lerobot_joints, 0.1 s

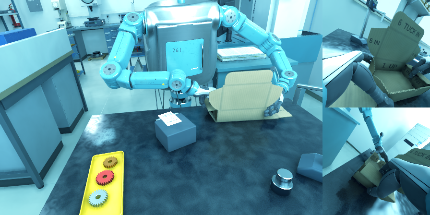R joints 62 29 -80 105 68 -36 -16, 412 58 39, 4 30 -95, 12 95 30, 20, tips 15 22 125, 15 68 124, 6 45 63. L joints 8 60 -24 95 142 -36 -25, 439 251 40, -9 -91 -41, -100 10 0, 96, tips 15 23 117, 21 -118 117, 4 -115 121. Torso joints 245. Base. Camera 1129 -250 477, -87 9 -48, 15 99 -8
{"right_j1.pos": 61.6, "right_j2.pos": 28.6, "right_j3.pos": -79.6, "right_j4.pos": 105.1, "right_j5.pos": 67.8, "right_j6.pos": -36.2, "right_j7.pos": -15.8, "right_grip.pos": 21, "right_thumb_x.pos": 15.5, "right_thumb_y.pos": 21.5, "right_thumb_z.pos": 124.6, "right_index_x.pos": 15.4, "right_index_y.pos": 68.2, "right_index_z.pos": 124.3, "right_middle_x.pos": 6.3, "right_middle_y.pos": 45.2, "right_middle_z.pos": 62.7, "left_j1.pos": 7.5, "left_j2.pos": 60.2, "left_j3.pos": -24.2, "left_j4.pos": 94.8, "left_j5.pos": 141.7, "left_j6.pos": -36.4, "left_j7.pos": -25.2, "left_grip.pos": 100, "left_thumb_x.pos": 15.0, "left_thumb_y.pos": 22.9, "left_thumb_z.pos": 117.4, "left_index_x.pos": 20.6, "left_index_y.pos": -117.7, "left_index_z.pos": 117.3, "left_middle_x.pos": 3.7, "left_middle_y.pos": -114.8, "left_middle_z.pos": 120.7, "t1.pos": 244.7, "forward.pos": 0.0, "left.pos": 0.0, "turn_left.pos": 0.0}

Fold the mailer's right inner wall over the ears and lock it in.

{"right_j1.pos": 60.4, "right_j2.pos": 29.3, "right_j3.pos": -79.5, "right_j4.pos": 104.4, "right_j5.pos": 70.5, "right_j6.pos": -33.1, "right_j7.pos": -19.2, "right_grip.pos": 5, "right_thumb_x.pos": 16.6, "right_thumb_y.pos": 34.2, "right_thumb_z.pos": 122.1, "right_index_x.pos": 16.3, "right_index_y.pos": 63.1, "right_index_z.pos": 124.3, "right_middle_x.pos": 6.3, "right_middle_y.pos": 45.2, "right_middle_z.pos": 62.9, "left_j1.pos": 7.6, "left_j2.pos": 60.0, "left_j3.pos": -24.3, "left_j4.pos": 94.7, "left_j5.pos": 141.6, "left_j6.pos": -36.3, "left_j7.pos": -25.2, "left_grip.pos": 100, "left_thumb_x.pos": 15.2, "left_thumb_y.pos": 18.8, "left_thumb_z.pos": 118.5, "left_index_x.pos": 20.8, "left_index_y.pos": -116.0, "left_index_z.pos": 118.1, "left_middle_x.pos": 3.6, "left_middle_y.pos": -112.9, "left_middle_z.pos": 121.2, "t1.pos": 245.0, "forward.pos": 0.0, "left.pos": 0.1, "turn_left.pos": 0.0}
